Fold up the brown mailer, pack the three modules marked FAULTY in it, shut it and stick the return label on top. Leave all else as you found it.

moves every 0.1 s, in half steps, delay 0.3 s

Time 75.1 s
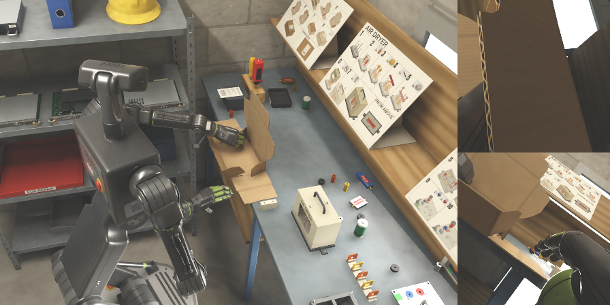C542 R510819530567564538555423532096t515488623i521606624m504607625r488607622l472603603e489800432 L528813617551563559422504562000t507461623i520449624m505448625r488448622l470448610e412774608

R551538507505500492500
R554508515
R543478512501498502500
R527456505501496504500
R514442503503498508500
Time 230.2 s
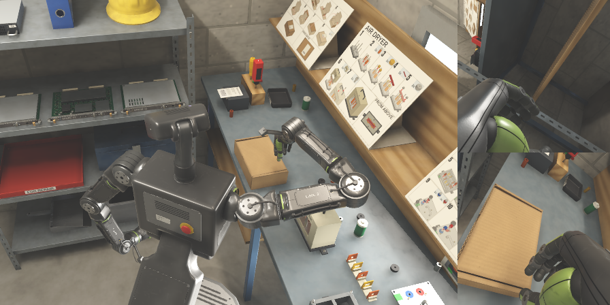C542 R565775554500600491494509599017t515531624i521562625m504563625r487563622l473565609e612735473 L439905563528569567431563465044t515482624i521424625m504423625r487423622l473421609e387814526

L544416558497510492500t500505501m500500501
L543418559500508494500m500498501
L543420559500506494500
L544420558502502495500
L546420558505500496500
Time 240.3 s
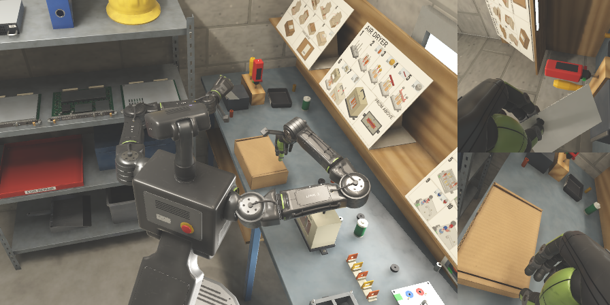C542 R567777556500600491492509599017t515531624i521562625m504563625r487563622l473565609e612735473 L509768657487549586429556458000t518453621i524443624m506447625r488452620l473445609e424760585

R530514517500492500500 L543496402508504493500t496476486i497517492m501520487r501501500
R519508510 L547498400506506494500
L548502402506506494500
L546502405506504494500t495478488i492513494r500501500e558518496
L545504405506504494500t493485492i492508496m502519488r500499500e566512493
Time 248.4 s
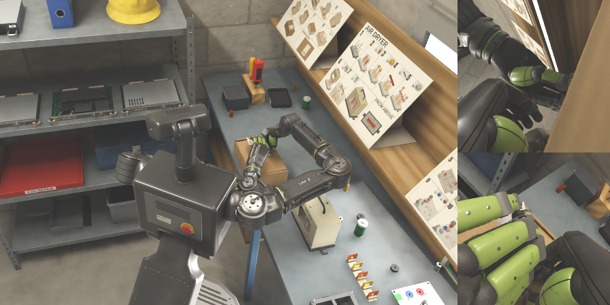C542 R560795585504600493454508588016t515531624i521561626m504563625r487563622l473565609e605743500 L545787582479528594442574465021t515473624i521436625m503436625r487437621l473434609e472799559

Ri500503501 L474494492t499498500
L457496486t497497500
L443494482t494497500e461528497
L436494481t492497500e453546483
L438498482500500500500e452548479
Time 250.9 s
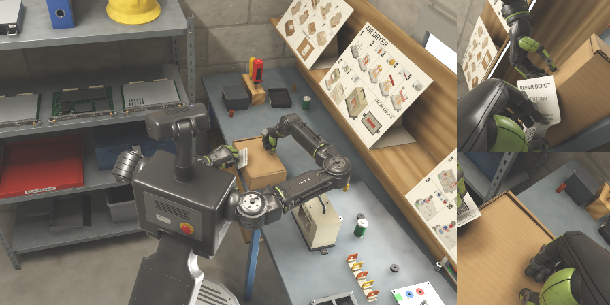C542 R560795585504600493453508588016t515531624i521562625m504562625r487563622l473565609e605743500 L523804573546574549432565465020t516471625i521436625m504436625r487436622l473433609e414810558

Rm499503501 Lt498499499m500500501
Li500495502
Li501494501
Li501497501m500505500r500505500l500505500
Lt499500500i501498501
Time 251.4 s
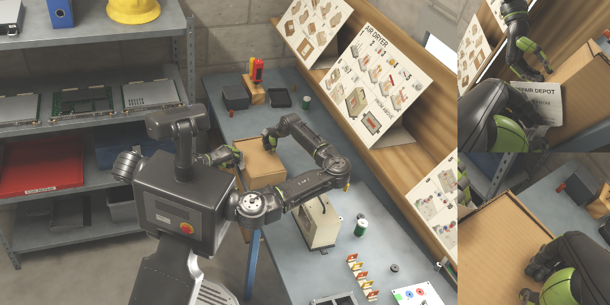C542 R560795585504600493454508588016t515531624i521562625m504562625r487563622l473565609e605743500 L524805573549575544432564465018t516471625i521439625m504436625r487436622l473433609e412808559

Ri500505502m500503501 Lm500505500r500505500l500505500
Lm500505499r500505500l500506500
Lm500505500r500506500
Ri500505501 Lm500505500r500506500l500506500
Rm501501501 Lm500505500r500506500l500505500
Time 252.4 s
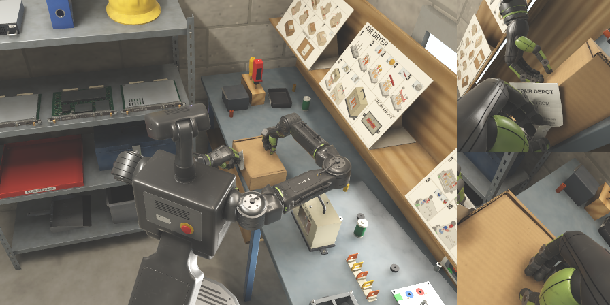C542 R560795585504600493454508588017t515531624i521562626m504563625r487563622l473565609e605743500 L524805573549576544432564465012t516471625i521440625m504448625r487447622l472446609e413808559

L500500500t501480489i498519490
Lt501479488i498520490m500509495r501506497
Lt501477487
Rm500501500 Lt501473486i495522490m500513494l500503500
Li496522489
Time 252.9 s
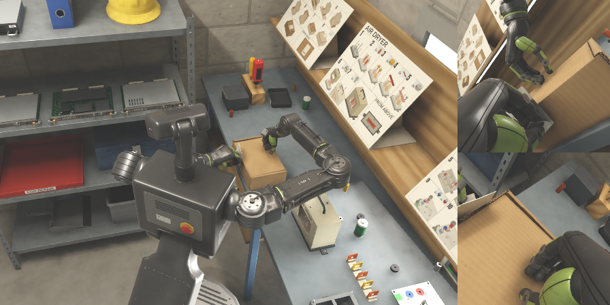C542 R560795585504600493453508588017t515531624i521563626m504562626r487563622l473565609e605743500 L524805573549575544432564465000t518456620i523444624m505449623r487446622l473445609e413808559

Li497523488m501512494
Ri500504500 Lt502471484i498523488m503512493r501502499l500502500
Ri500503500
Rm499500500
L497500499t502472484i499524487m503513492r500501500
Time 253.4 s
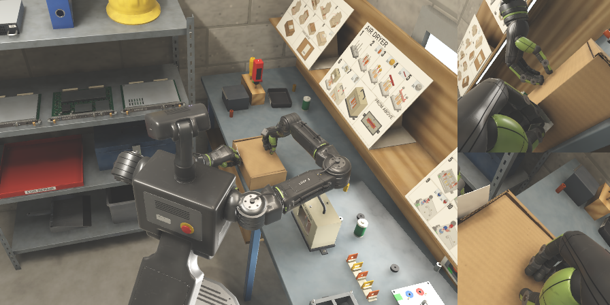C542 R560795585504600493454508588017t515531624i521563626m504563625r487563622l473565609e605743500 L524805573549575544432565466000t517457621i522445624m502451623r488449620l473448610e413808559

L493498498
Rm500500501 L490498497
Ri500502501 L490496495
L490496495
L490496495t501473485m502513492
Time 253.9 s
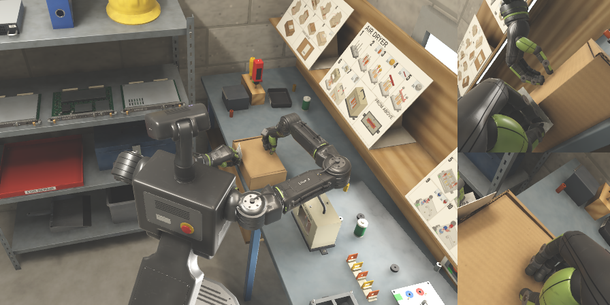C542 R560795585504600493453508588017t515531624i521563625m503562625r487563622l473565609e605743500 L524805573549575544432564466000t517457621i520445624m503452623r488449620l473450610e412808559

L490494497
L492492496t501472485i499525487m502514492r500502499l500501500
Rm501501501 L492492496
Ri500502501 L490494495
L490494495
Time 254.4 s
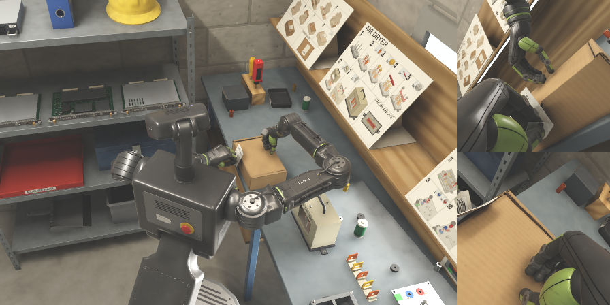C542 R560795585504600493453508588017t515531624i521563625m504562625r487563622l473565609e605743500 L521804572549576544432564465000t517456621i520446624m504452623r488450620l473450610e410807559

L490494497m502515490r500501500
Rm500502500 L490494497
L492492495
L492492495t500473485m502516489r500501500
L490494497
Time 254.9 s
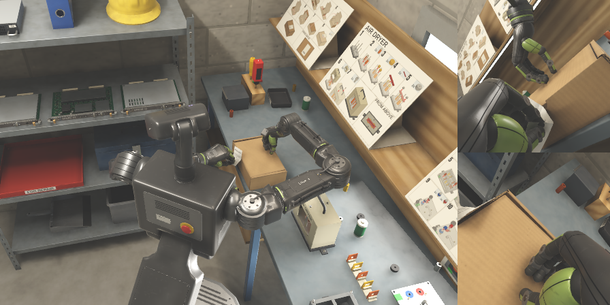C542 R560795585504600493454508588016t515531624i521563626m504562626r487563622l473565609e605743500 L519803572549576544432564465000t517457622i521446625m504452624r488451620l473450610e408807559

Rm499501500 L493496498
Ri501501500
Rm499500500 Lt500473486r500501500
Rm500499500 L499498498
hold
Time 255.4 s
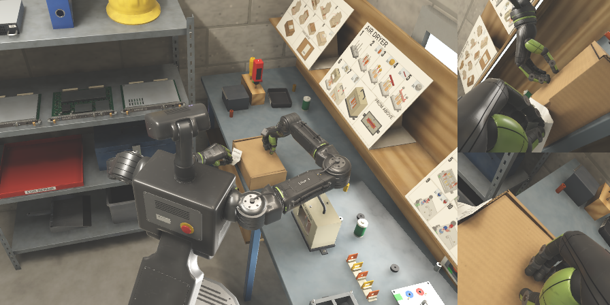C542 R560795585504600493454508588017t515531624i521563626m504563625r487563622l473565609e605743500 L517801571549576544432564465000t517457622i521446624m504452624r488453620l473450610e406806559

L503486497504502499500m502517488r500502500
L511466494510506498500
R501500496 L516452492515510499500
R501492496i500501501 L518448491515510501500r501502499e525476534
R503480490 L517444494517510500500e526472535
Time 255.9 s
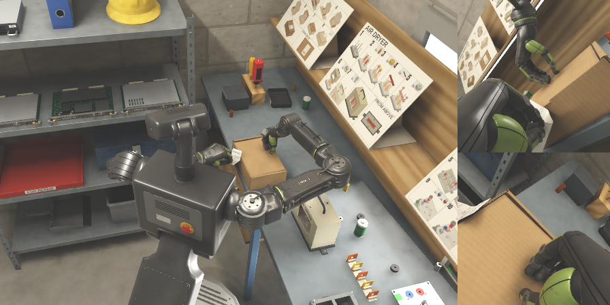C542 R560795585504600493454508588017t515531624i521562625m504563625r487563622l473565609e605743500 L517800571549575544432565466000t517457622i521446624m504452624r488454620l473450610e407806559

R507468483 L514444493516510498500t499474486m502517487e522472530
R514468469i500499499 L514442491518512498500
R522472456 L514440491519512500500
R527478450 L519446493517512500500
R529482449 L527452499516510498500
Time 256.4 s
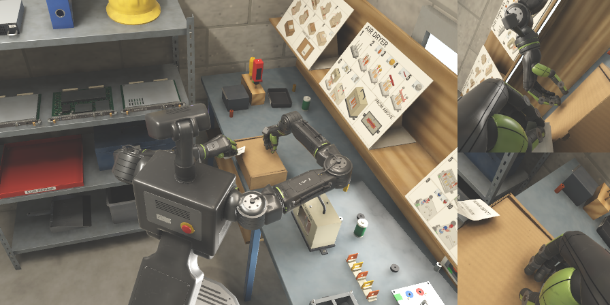C542 R561792583504600492454509588017t515531624i521564626m504563625r487563622l473565609e606741499 L522786570554568550429569482000t517457622i521446625m504452624r489457619l473450610e413800567

R527482452 L537462504514508497500
R525480453 L547472506512508498500
R517484464 L552480509511508500500t499474487m502518486
R507494483 L555484510511506500500
R499498496 L557484511510506498500
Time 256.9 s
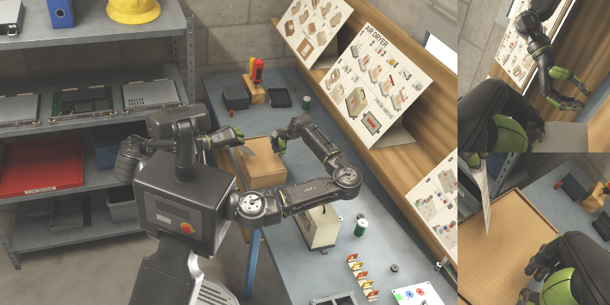C542 R569786571504600493454508588017t515531624i521563625m504563625r487563622l473565609e611741485 L529772569560559554429571501000t517457622i521446625m504452624r489457619l473450610e421792574

L557484511510506498500e545482512
L541486509508506497500
L518492502
hold
L495498498500500500500m502519485
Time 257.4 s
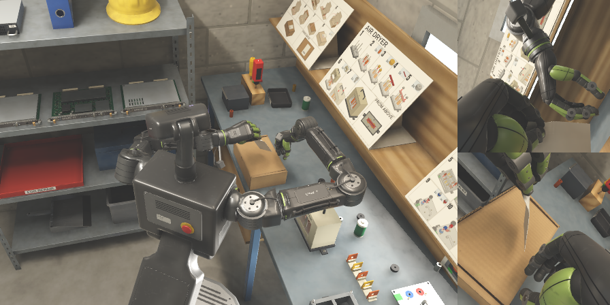C542 R571785566504600492453509588017t515531624i521563625m504563625r487563622l473565609e612741480 L545768573563554556429570512000t517457622i521446625m504452624r489457619l473450610e434788578

hold
hold
hold
hold
hold
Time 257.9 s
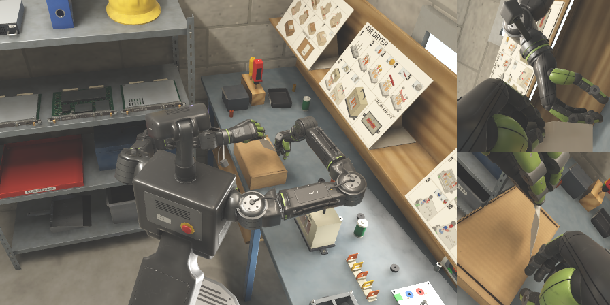C542 R571785566504600492454509588017t515531624i521563625m504563625r487563622l473565609e612741480 L548767573564553556430570514000t517457622i521446625m504453623r489457619l473450610e436787578

L496498499
hold
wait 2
L499506503513508502500
L501514504525518504500
L502518506529522502500
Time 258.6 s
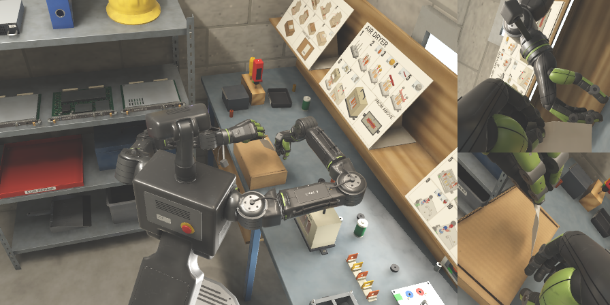C542 R571785566504600492454509588017t515531624i521563625m504563625r487563622l473565609e612741480 L548767573564553556430570514000t517457622i521446625m504453623r489457619l473450610e435787578

L505518507529522502500
L504518505529522502500
L503520503527522503500
L499526504518516502500
L496534501509508501500
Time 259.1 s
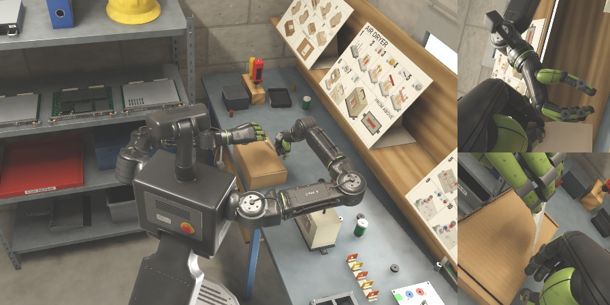C542 R571785566504600492454509588017t515531624i521563625m504563625r487563622l473565609e612741480 L549771575571543556432563538000t517457622i521447625m504453623r489457619l473450610e429784579

R493498505 L488538496504502501500
R490500512 L480536492
R482502526e490488531 L474536492
R475504537e486488543 L471538491
R475504537 L474540492
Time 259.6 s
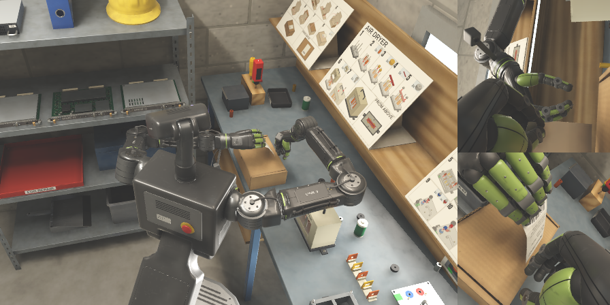C542 R571785567504600492454509588017t515531624i521563625m504563625r487563622l473565609e612741481 L549779575577536553437554555000t517457622i521447625m504453623r489457619l473450610e424785579

R480504528 L480538492
R490500514 L489522493
hold
hold
hold
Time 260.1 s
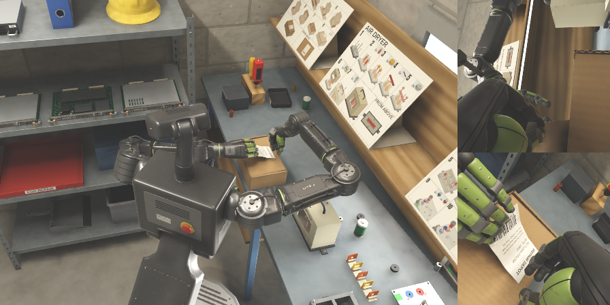C542 R566786575504600492453509588017t515531624i521563625m504563625r487563622l473565609e609740490 L543790573577536553437554555000t517457622i521447625m504453623r489457619l473450610e417794572

hold
hold
R480510509500504500500 L497498499
R464524519500508500500
R468532518500508500500
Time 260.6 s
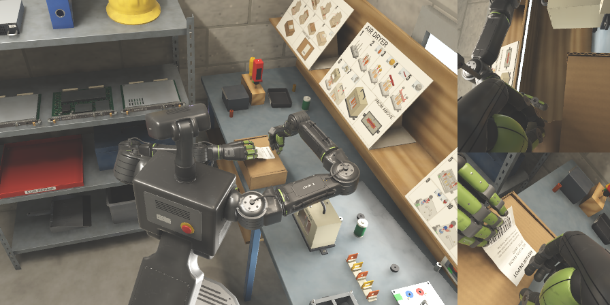C542 R566786576504600492454509588017t515531624i521563625m504563625r487563622l473565609e609740491 L543791573577536553437554555000t517457622i521447625m504453623r489457619l473450610e417795572

R480532509
R490518502
hold
hold
hold
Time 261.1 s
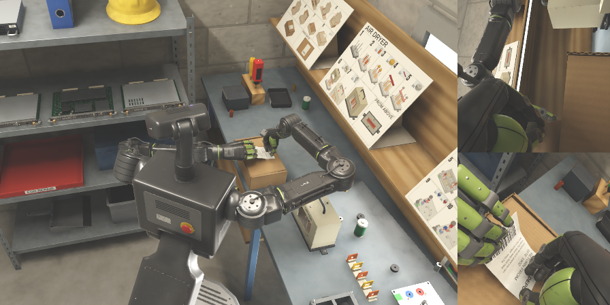C542 R560793579504600492458509590017t515531624i521563625m504563625r487563622l473565609e607741496 L543791573577536553437554555000t517457622i521447625m504453623r489457619l473450610e417795572

R500498500
R500502500
R499504498
R499504496
R499504496
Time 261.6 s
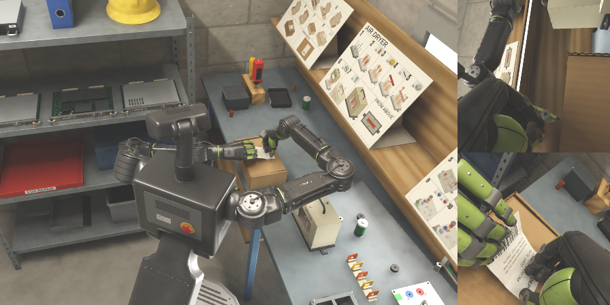C542 R560794580504600492458509590017t515531624i521563625m504563625r487563622l473565609e607742496 L543791573577536553437554555000t517457622i521447625m504453623r489457619l473450610e417795572

R497504499
R497504499
hold
R499502498
hold
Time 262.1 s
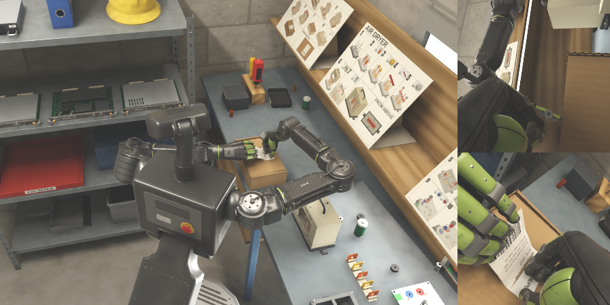C542 R560795579504600492458509590017t515531624i521562625m504562625r487563622l473565609e607742496 L543791573577536553436554555000t517457622i521447625m504453623r489457619l473450610e417795572

Ri499500501
Lt499479490i498519490m501514490
R499504498i499501501 Lt500493498i499507498m501505497
R501506497 Lt500501500i500499500m500499500r500499500l500499500
Lt500503500i500497500m499497500r500496500l500496500
Ri500503500 Lt499505500i500495500m499495500r500494500l500495500
Lt498513501i500489500m499484501r500486502l500486500
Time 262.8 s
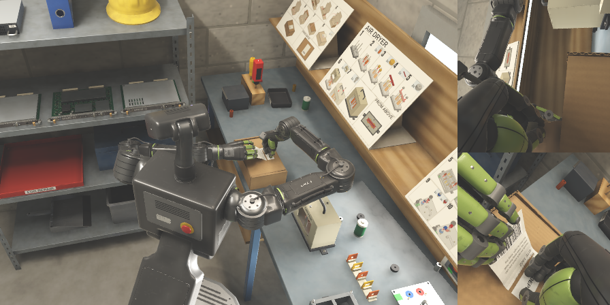C542 R559795579503600493458508590016t515531624i521561625m504562625r487563622l473565609e607743496 L543791573577536553437554555000t518458622i521446625m505452624r489457619l473450610e417795572

Lt497516502i500492500m500486501r499483503
Lt497515502l500493500
Ri501503501m501501501 Lt498511501r499492501l500494500
hold
R501506496 Lt499503500
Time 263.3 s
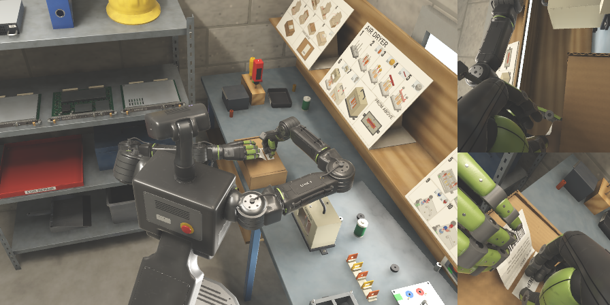C542 R559796579503600493458508590016t515531624i521561625m504562625r487563622l473565609e607743496 L543791573577536553437554555021t515472624i521435625m504436625r488440621l473437610e417795572

Ri500504501m500501501 Lt500500501
Lt500498500
Lt501496500
Rm499501501 Lt501496500
Lt501495500
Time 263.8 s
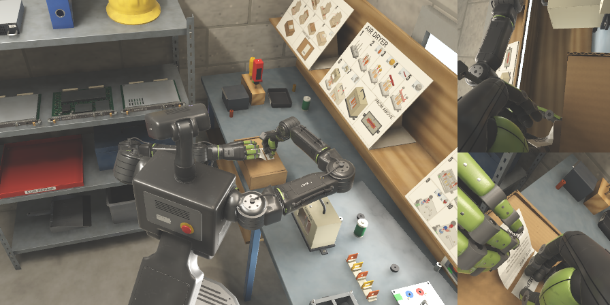C542 R560795579504600493458508590016t515531624i521562625m505562625r487563622l473565609e607743496 L543791573577536553437554555030t514480625i521435625m504435625r488434622l473432610e417795572

hold
Lt500497500
Lt500498500
hold
hold
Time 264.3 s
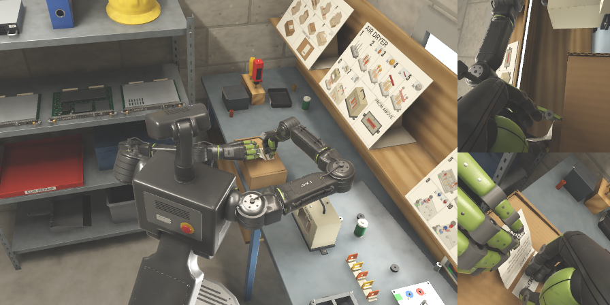C542 R560795579504600493458508590016t515531624i521562625m504562625r487563622l473565609e607743496 L543791573577536553437554555024t515474625i521435625m504435625r488434622l473432610e417795572

hold
Ri500504501
Ri500504502 L500498500
Rm500502502
hold
Ri500505501 L499498498t500500499
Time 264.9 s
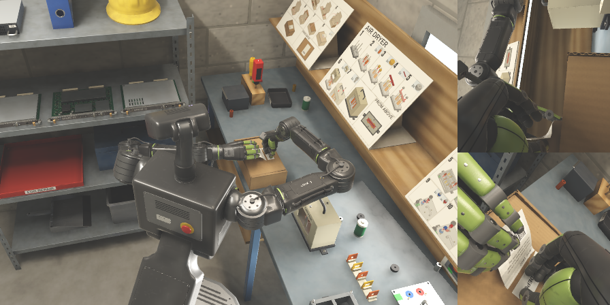C542 R560795579504600493458508590016t515531624i521562625m504562625r487563622l473565609e607743496 L543791573577536553437554555022t515473625i521435625m504435625r488434622l473432610e417795572

Lt500501499
R499506498
Rm500502501 L496498495t500501500
L492498495
L489498493
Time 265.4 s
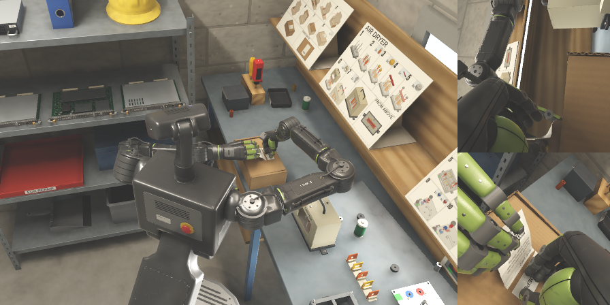C542 R560795579503600493458508590016t515531624i521562626m504562626r487563622l473565609e607743496 L543791573577536553437554555023t515473624i521435625m504435625r488434622l473432610e417794572

L489498493t500500501
Ri501505500m501503500 L489498493
L488498491
L500498500
Rm500502501 Lt501498499
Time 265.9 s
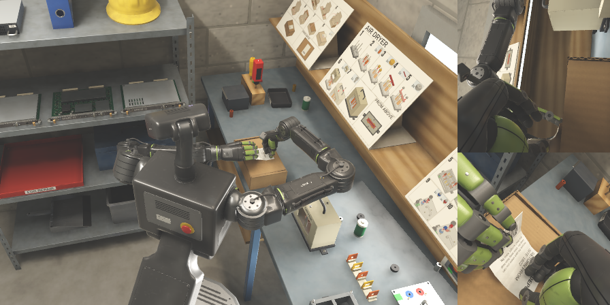C542 R560795579503600493458508590016t515531624i521562626m504562626r487563622l473565609e607743496 L541791572577536553437554555024t515475625i521435625m504435625r488434622l473432610e415795571

Ri500503501m499502501
hold
Ri500502501
hold
Rm500501501 Lt499500500
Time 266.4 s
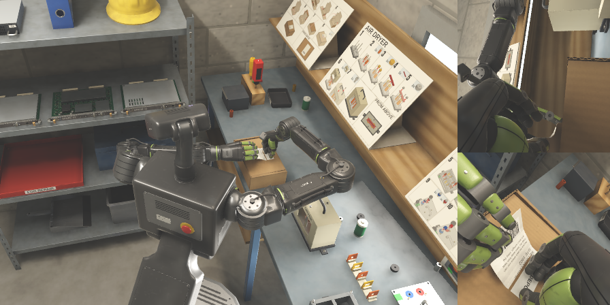C542 R560795579504600493458508590017t515531624i521564625m505563625r487563622l473565609e607743496 L541791571577536553437554555023t516473624i521435625m504435625r488434622l473432610e415795571

R499508498
Ri500502501
R501510496
Ri499502501 L499498498
hold
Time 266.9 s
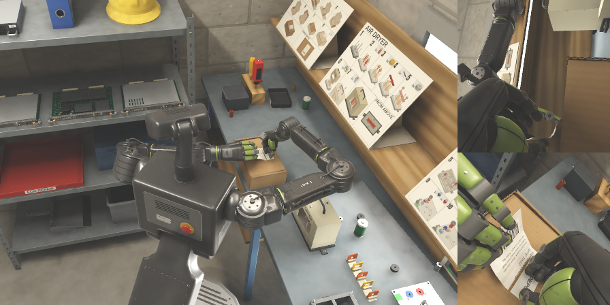C542 R559795580503600493458508590017t515531624i521563625m504562625r487563622l473565609e607743496 L541791572577536553437554555023t515473624i521435625m504435625r488434622l473432610e415795571

hold
Rm500502501
Ri500503501
L502496499493496505500t500501501
L504494501483486511500
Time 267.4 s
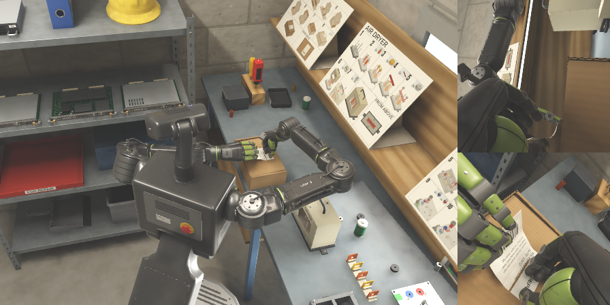C542 R559795579503600493458507590016t515531624i521562625m504562625r487563622l473565609e607743496 L541791572577536553437554555023t515473624i521435625m504435625r488434622l473432610e415795571

L505496502478480514500
L505496502478480514500
L505496502476480517500
L507496502476480517500
L507496502476480515500t500500499
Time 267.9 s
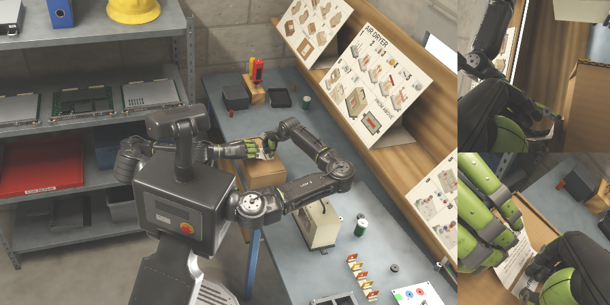C542 R559795579503600493458507590016t515531624i521562625m504562625r487563622l473565609e607743496 L542791572567549555427555540024t515474625i521435625m504435625r488434622l473432610e419793573

L506496504476480515500t500499499
Ri501503501 L504496505476478517500
L506496504478478516500t500499500
L505498502478480514500
L504498505476480515500
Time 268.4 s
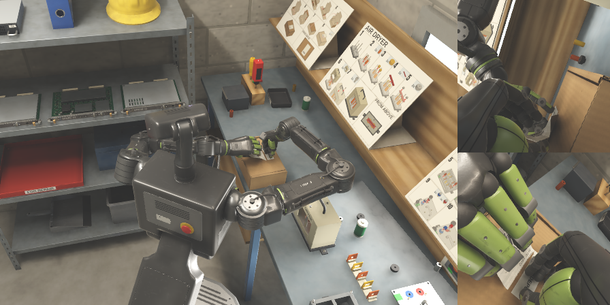C542 R559795579503600493458507590016t515531624i521562625m504562625r487563622l473565609e607743496 L542791573548571552414549512023t515473624i521435625m504435625r488434622l473432610e429789577

R501512496i500503501m499501502 L503498503476480515500
L501498504479482514500
R501510496 L499500503487486511500t500496499r500505500l500505500e525484504
Rm500502501 L496500499t500494499i500501500
R501512496 L490500495498500501500m500501500
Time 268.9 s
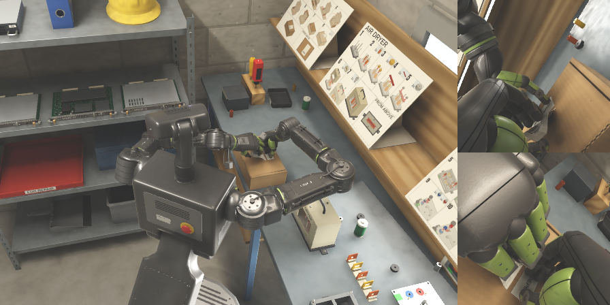C542 R559795580503600494458507590016t515531624i521562626m504562625r487563622l473565609e607743496 L543792574527587542408536485023t515473624i521435625m504435625r488434622l473432610e441785579

L489498493i500502500
L489496493t500498500r500501500l500501500
L489496493t500506501i500499500m500499500r500495500l500495500
Rm500503501 L487496492t500508501r500495500
L487496492t500506501
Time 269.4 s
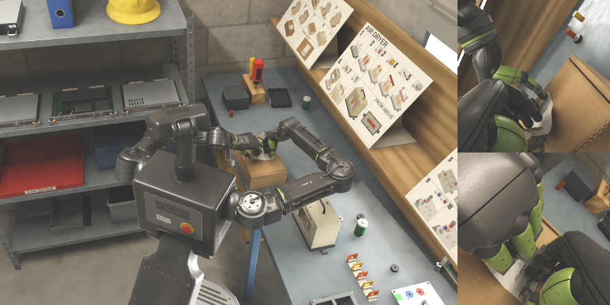C542 R559795580503600494458507590016t515531624i521562626m504562625r487563622l473565609e607743496 L541792573522589539407532480015t515466623i521436625m504436625r488439622l473437610e443783579

R501510496i499503500 L490498495t500502500
L490498495
R501512497 L489496493t500499500
L489496493
L490498495
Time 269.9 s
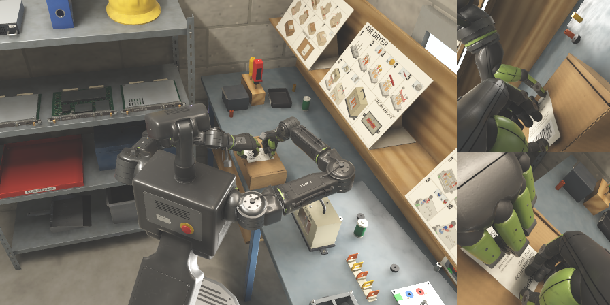C542 R559795579503600493458507590017t515531624i521563625m504563625r487563622l473565609e607743496 L538792572522589539407532480023t515472624i521435625m504435625r488434622l473432610e442783579

L490498495
L492498496
Ri500503501 L495498498
hold
hold
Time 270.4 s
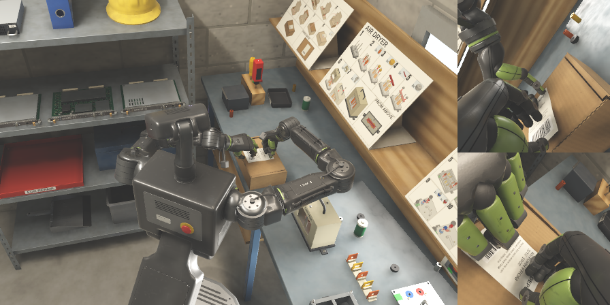C542 R559796580503600493458507590016t515531624i521562625m504562625r487563622l473565609e607743496 L536791570522589539407532480022t515472624i521435625m504435625r488434622l473432610e440784579

Ri501503502 L495498498500498500500
Rm500503502 L474496492499496492500
L452496485500494483500
Ri500503501 L446504485501490478500
L451516488500488477500
R501510496m500503501 L459534491499488473500
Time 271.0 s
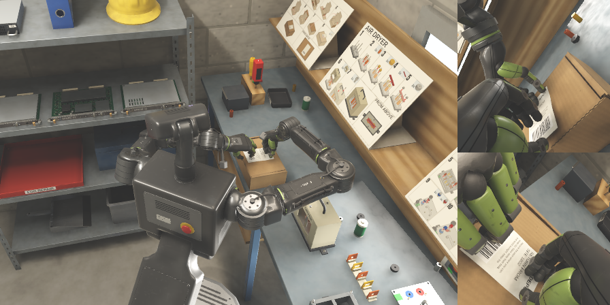C542 R560795580503600494458507590016t515531624i521562626m504562625r487563622l473565609e607743496 L533791570524589539408534478022t515472624i521435625m504435625r488434622l473432610e437785579

L469546496498488471500
R501512496 L482552498499488473500e438556446
Ri500503500 L497550499500490477500
L510536503501494485500
R501510496 L515520505499496492500
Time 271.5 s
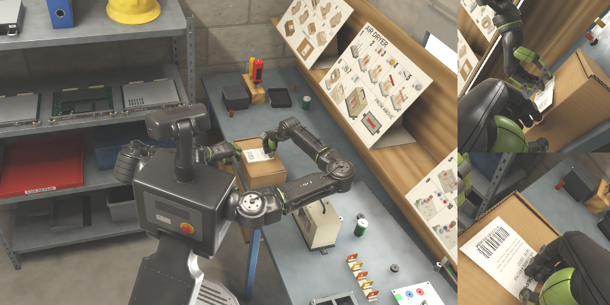C542 R560795580503600493458507590016t515531624i521562626m504563626r487563622l473565609e607743496 L522798567540581542422555469022t515472624i521435625m504435625r488434622l473432610e418799569

R501510496 L511508502501498496500
R501512496
hold
hold
R491510493
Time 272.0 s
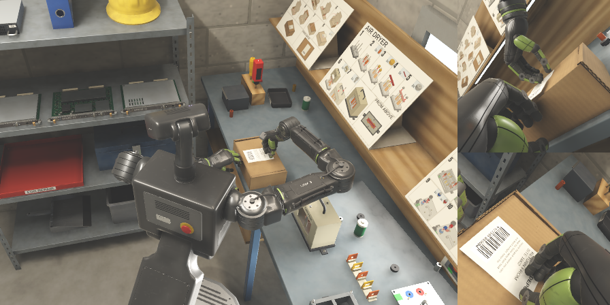C542 R560795580503600493458507590017t515531624i521563625m504563625r487563622l473565609e607743496 L524806568548576544432564465022t515472624i521435625m504435625r488434622l473432610e414807561

R476508487m500502502
R462508484
R456508484
R455508482
R455508482
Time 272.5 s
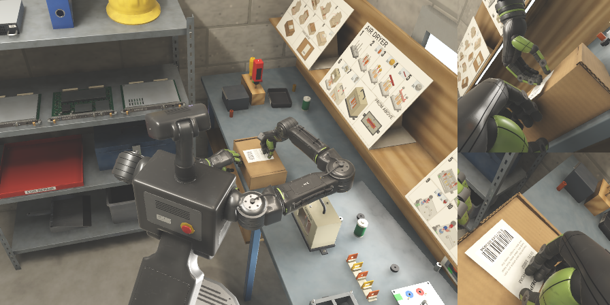C542 R557796579504600493458508590016t515531624i521563625m504562625r487563622l473565609e607743496 L524806568548575544432564465022t515472624i521435625m504435625r488434622l473432610e414807561

R455508482i501504502
R456506484m500503501
R458506483
R459506485498500501500
R467506486i500502500m500502500
